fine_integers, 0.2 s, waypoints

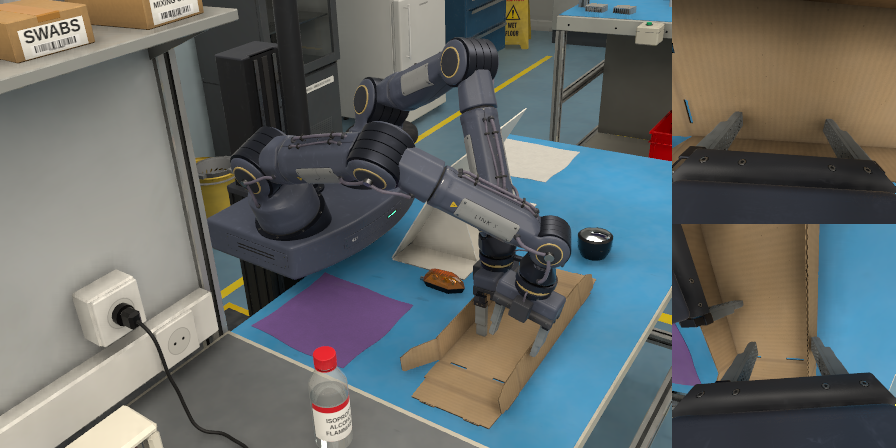R 578 -127 64, -23 -2 -97, 97 4 -23, 72. L 483 -19 15, 0 0 -100, 3 -100 0, 109. Base. Camera 1032 -1103 880, -59 66 -47, 77 63 -8
57800,-12679,6404,-20568,-21433,2612,7163,48312,-1862,1468,-31389,-408,42,10879,0,0,0

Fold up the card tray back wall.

56760,-12757,5981,-20499,-21376,2737,7027,48315,-1653,-187,-31008,-524,41,11000,-7,-4,0
